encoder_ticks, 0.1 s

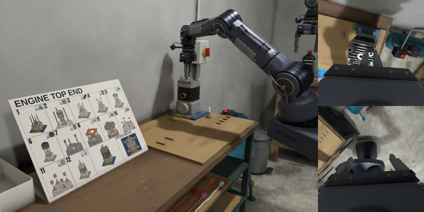R joints -14 5 20 99 -18 88 36, 340 -125 1210, 0 0 -100, 0 -100 0, 110. L joints 20 44 14 50 -30 84 36, 592 398 1070, 0 0 -100, 69 -73 0, 13. Torso joints 574. Base. Camera -724 959 1298, 92 -28 -27, -29 -96 0
1888,2103,2273,3175,1841,3050,2462,110,2270,2550,2211,2618,1705,3002,2463,13,574,0,0,2048

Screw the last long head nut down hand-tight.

1888,2104,2273,3175,1841,3050,2462,110,2289,2556,2256,2613,1674,3011,2155,0,574,0,0,2048
